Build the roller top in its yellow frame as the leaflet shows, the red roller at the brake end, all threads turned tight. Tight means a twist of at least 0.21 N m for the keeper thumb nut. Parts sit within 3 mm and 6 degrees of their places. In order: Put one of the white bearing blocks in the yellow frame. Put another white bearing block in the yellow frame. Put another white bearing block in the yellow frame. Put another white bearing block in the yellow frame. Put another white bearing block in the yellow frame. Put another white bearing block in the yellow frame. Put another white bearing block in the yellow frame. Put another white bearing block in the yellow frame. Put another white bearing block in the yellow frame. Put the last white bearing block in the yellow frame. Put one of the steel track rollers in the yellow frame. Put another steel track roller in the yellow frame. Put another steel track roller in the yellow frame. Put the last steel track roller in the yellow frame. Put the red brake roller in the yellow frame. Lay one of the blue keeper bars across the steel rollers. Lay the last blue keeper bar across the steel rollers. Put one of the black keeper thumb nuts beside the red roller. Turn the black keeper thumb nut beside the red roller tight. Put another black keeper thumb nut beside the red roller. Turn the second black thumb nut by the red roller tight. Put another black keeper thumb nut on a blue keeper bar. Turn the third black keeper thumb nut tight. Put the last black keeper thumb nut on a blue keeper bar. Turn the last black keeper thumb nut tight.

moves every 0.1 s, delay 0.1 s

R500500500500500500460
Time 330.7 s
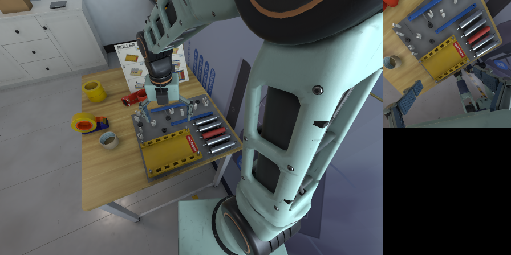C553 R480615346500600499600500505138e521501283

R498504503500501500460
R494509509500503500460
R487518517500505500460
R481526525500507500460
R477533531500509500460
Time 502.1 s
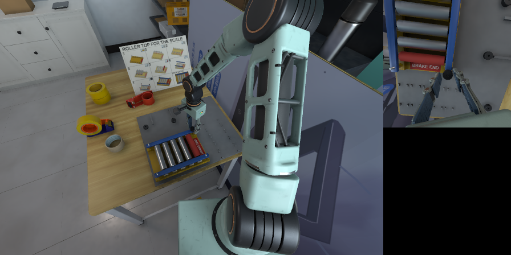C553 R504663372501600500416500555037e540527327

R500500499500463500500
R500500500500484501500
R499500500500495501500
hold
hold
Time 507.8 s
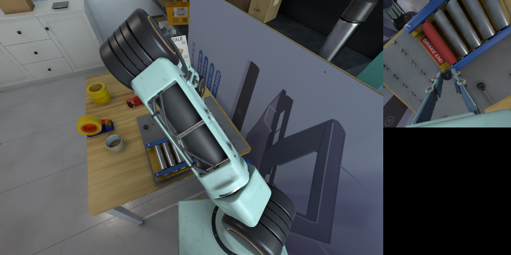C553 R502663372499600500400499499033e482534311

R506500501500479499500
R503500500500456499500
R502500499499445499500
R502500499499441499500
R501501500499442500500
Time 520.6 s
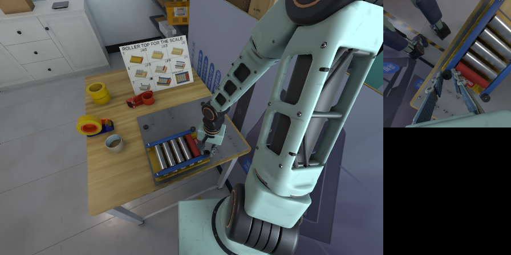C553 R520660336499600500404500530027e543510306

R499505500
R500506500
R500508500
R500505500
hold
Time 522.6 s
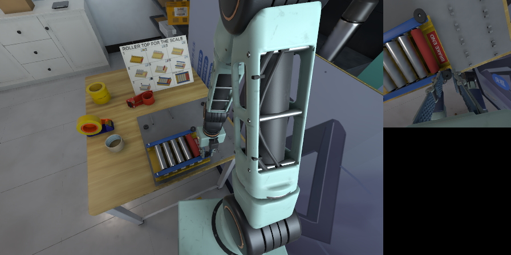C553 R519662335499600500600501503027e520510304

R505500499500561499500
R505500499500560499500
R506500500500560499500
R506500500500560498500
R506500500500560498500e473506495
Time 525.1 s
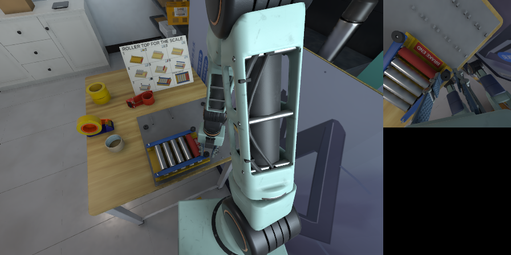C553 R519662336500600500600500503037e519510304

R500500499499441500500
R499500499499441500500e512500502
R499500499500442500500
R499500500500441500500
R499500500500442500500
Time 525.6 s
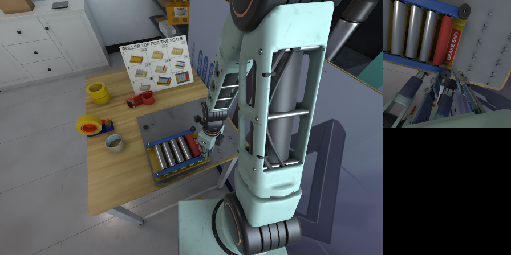C553 R520662336500600500541500591037e527510306

R499500500500442500500
R499500499500442500500
R499500499500441500500
R499500499500442501500e513501503
R499500500500442501500
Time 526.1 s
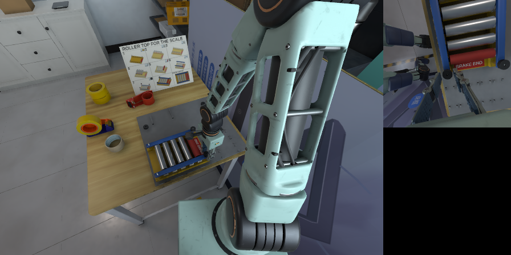C553 R519662335501600500435501576037e534511307

R499500500500446500486
R500500500500464500500
R500500500501484500500
R500500499500495500500
hold
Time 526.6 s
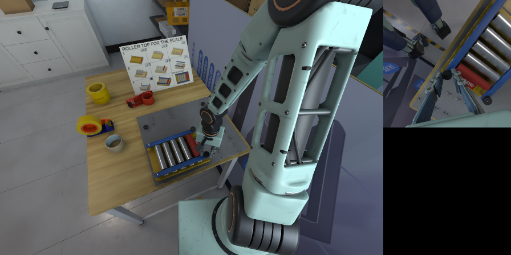C553 R520662336501600500404501529027e539511308

R500500499500500500495
hold
hold
R501501500499525500500
R501501500499550500500
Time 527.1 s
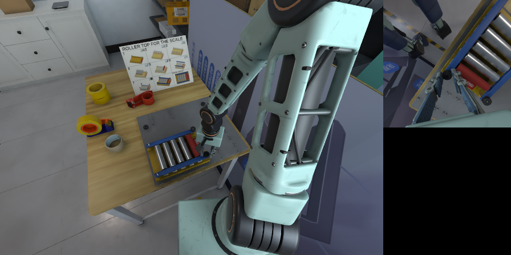C553 R519662336501600500409501542027e538511308

R501501500500560500500
R502501500500561499500
R502501500499560499500
R503501500499559500500
R503501500500560499500
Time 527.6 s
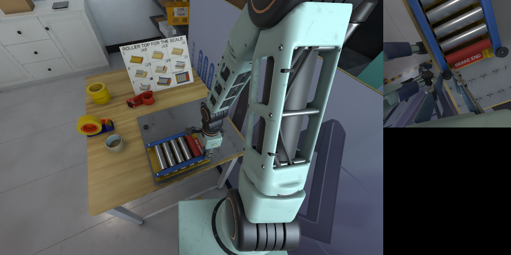C553 R519662336499600499498501600027e530510307

R504501500499560499500
R504501500499560499500
R504501500500560499500
R504501501500560499500
R504501502500560499500
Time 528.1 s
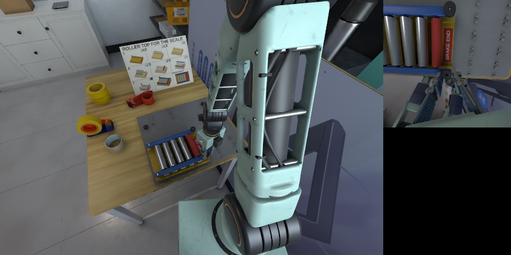C553 R519662335499600499589502545027e523510305

R504500502500560499500
R505500502500561498500
R506500502501560498500
R507501502501560498500
R508500502501561498500
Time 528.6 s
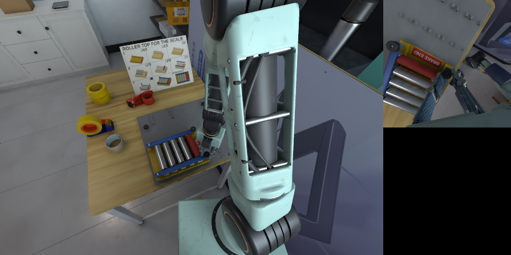C553 R518662335498600499580501440027e514511303

R509500502501560498500
R509501501501560498500
R507501499501561498500
R507501499500560498500
R507501500500560498500
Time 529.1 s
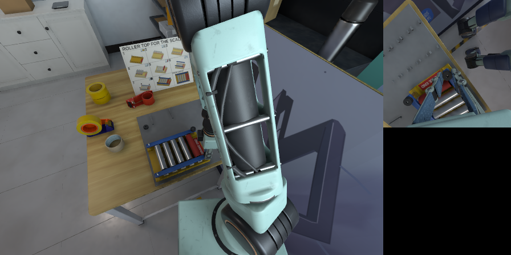C553 R518662335498600501481500402027e504513301

R506501500500560498500
R506501501501557497510
R506500501501539497500
R505500502501514498500
R502501502500481499500
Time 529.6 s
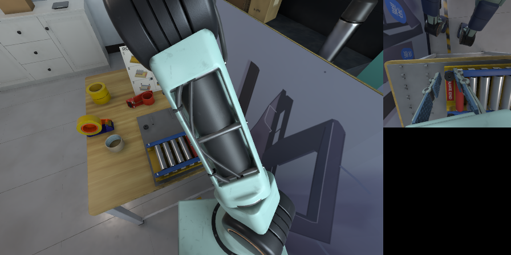C553 R519662335499600500417500444038e494516299

R502501502500455499500
R501501501499443499500e518494504
R500500501499441500500
R499499501499441500500
R500500501500441500500
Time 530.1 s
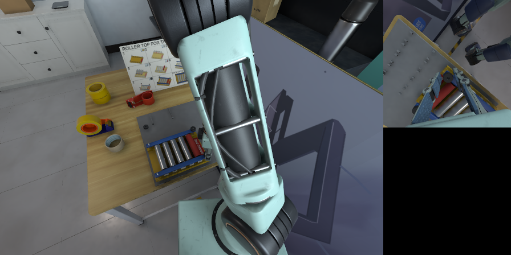C553 R520662335500600500503500400037e505513301

R498500500500442501500
R499500500499441500500e516497504
R499500501499441500500
R499500500499442500500
R500500500499441500500
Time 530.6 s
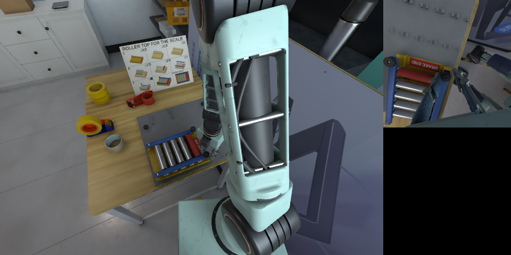C553 R519663336500600500591501460037e515511304

R499500499499442500500
R499500498499442500500
R500500499500441500500
R500500500500442501500
R499500500499442500500
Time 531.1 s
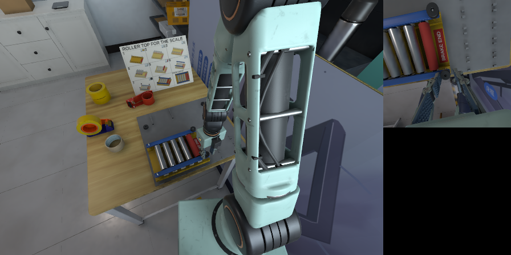C553 R520663336500600500576500565037e524510306

R499500500500442500500e510500502
R498500499500442500500
R499500499500441500500
R499500500500441500500
R499500500500441500500
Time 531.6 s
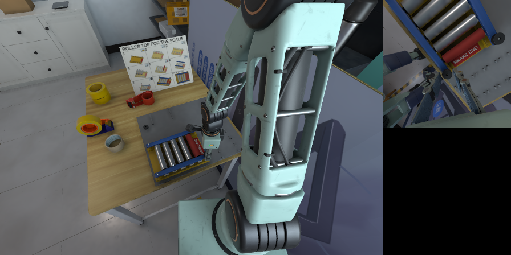C553 R520663335501600499475501597037e531511307

R499500500500442501500
R499500500500442501500
R500500500500445500486
R500500499501463500500
R500500500500484501500
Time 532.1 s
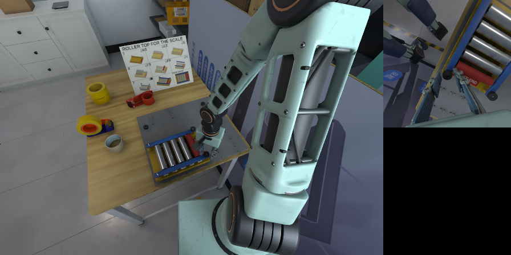C553 R520663336501600500407501536035e538511308

hold
R500500500500500500500
hold
R500500500500500500495
hold
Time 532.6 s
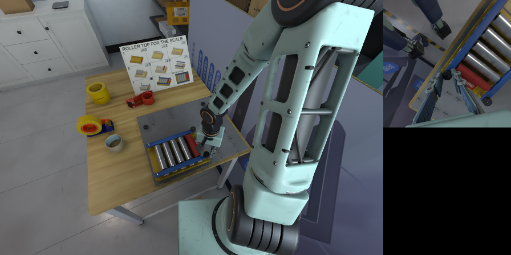C553 R520663336501600500404501529027e540512309

hold
R501500500500525500500
R501500500500550500500
R501500500500559499500
R502500500499560499500
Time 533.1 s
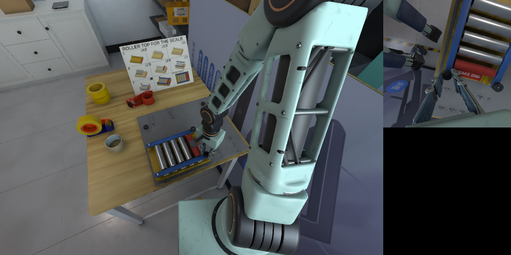C553 R519663336500600500436500577027e535511308

R502500500499560500500e481498497
R503500500499560499500
R503500500499559498500
R504500500499559499500
R504500500500559499500
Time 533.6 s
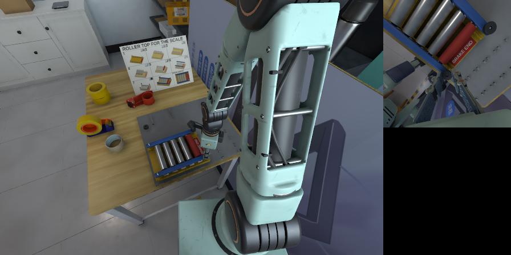C553 R519663336499600499541501591027e527510306

R504500500500560499500
R505500500499560499500
R505500500499559499500
R505500500500559499500
R506500500500560499500
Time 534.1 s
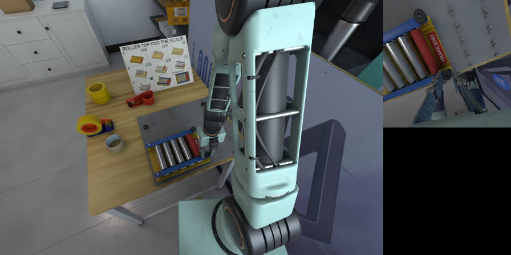C553 R519663336498600500600502502027e519511305

R506500500500559499500
R506500500500560498500
R507500500500560498500
R507500499500560498500
R507500499501560498500
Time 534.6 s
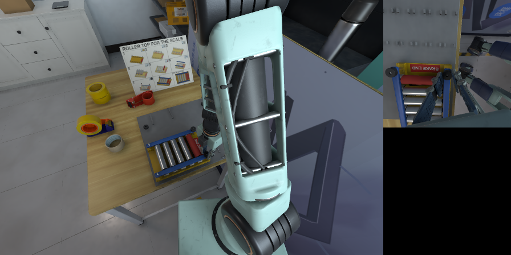C553 R518663336498600500545501411027e510512303

R508500499501559498500
R508500499500560498500
R507500499500559498500
R507500500500559497500
R507500500501557497510
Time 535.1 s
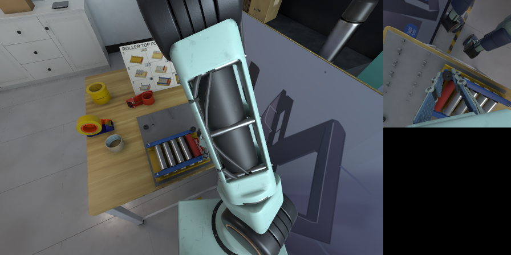C553 R518663335498600500440499420027e498515300

R507500501501538497500
R504501502501513498500
R502501502500481499500
R502501502500454499500
R502501501499442499500
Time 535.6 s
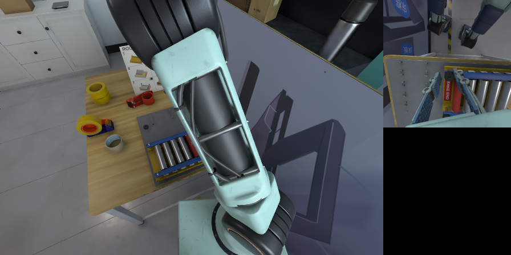C553 R519663335499600500431500428037e495516300

R500500500499440499500
R499500501499440500500
R499500500499441501500
R499500500499441501500e519496503
R499500500500442500500
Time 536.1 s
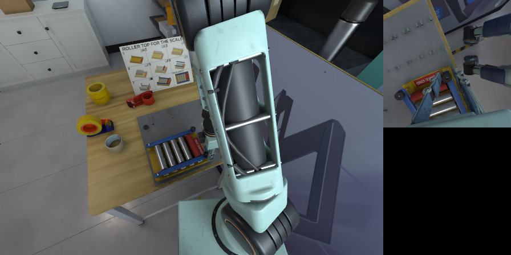C553 R519663335499600500546500411037e509512303

R499500500500442500500
R499500501499441500500
R499500500499441500500
R500500499499442500500
R500500499499442500500
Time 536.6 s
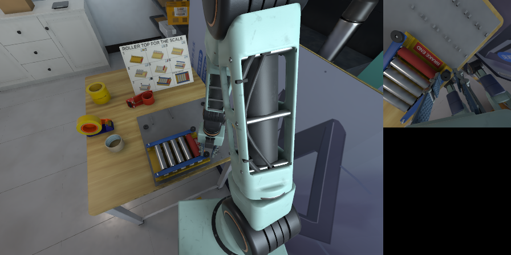C553 R519663336500600500600500502037e518511304

R500500499500441500500
R500500499500442501500
R499500500499441500500
R498500501500441500500e511500503
R498500500500442500500
